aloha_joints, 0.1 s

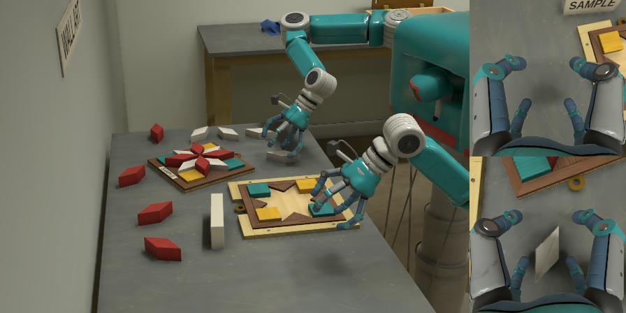R joints 77 54 -87 123 -137 79 58, 479 -201 55, 57 -9 -82, -68 -61 -41, 85, tips 0 -50 124, 49 0 123, 0 49 123, -49 0 123. L joints 39 29 3 97 -139 93 -52, 597 312 136, 58 -27 -77, 20 -87 46, 75, tips 0 45 123, 44 0 123, 0 -44 123, -44 0 123. Torso joints 437. Base. Camera 1152 1270 759, -31 -85 -42, -94 35 -2
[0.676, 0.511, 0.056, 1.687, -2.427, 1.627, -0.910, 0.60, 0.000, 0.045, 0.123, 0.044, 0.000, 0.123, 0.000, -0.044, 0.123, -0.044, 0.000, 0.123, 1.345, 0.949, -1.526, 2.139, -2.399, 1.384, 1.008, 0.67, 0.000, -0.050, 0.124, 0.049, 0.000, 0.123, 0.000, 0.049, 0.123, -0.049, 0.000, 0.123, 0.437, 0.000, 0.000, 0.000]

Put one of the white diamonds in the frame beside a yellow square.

[0.676, 0.511, 0.056, 1.688, -2.427, 1.627, -0.910, 0.60, 0.000, 0.045, 0.123, 0.044, 0.000, 0.123, 0.000, -0.044, 0.123, -0.044, 0.000, 0.123, 1.324, 0.937, -1.536, 2.126, -2.427, 1.376, 1.014, 0.62, 0.000, -0.046, 0.124, 0.045, 0.000, 0.123, 0.000, 0.045, 0.123, -0.045, 0.000, 0.123, 0.437, 0.000, 0.000, 0.000]
